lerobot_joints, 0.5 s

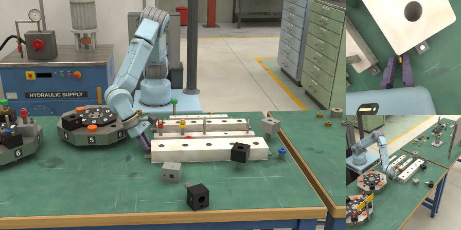R joints -3 45 -25 99 46 65 32, 616 -36 17, 19 47 -86, 93 -36 1, 16. Torso joints 481. Base. Camera 1801 0 655, -92 4 -40, 5 100 0
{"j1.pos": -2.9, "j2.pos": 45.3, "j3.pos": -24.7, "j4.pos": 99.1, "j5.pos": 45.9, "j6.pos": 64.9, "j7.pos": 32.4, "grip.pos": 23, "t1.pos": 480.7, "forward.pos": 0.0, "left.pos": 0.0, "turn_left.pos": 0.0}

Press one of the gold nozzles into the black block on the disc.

{"j1.pos": -2.9, "j2.pos": 45.3, "j3.pos": -24.7, "j4.pos": 99.1, "j5.pos": 45.9, "j6.pos": 64.9, "j7.pos": 32.4, "grip.pos": 0, "t1.pos": 480.7, "forward.pos": 0.0, "left.pos": 0.1, "turn_left.pos": 0.0}
